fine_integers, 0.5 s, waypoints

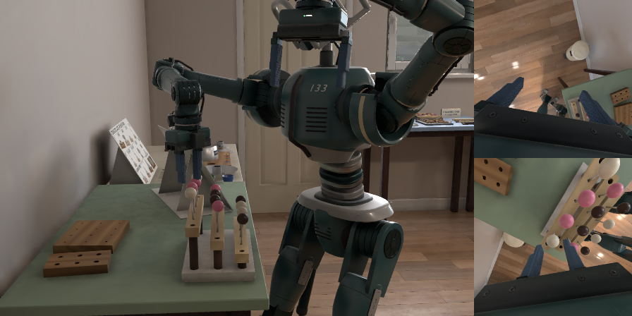R 431 -81 251, 1 0 -100, -99 -16 -1, 40. L 451 352 508, 20 8 -98, 42 -91 1, 110. Base. Camera 1102 1010 567, -59 -78 -21, -80 60 -2
43089,-8082,25130,-23828,20363,-15,3964,45120,35178,50796,-30127,-6693,-3280,11000,0,0,0

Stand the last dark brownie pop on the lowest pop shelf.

43149,-7923,20659,-23841,20375,119,3964,45133,35172,50791,-30127,-6691,-3277,11000,-21,3,0
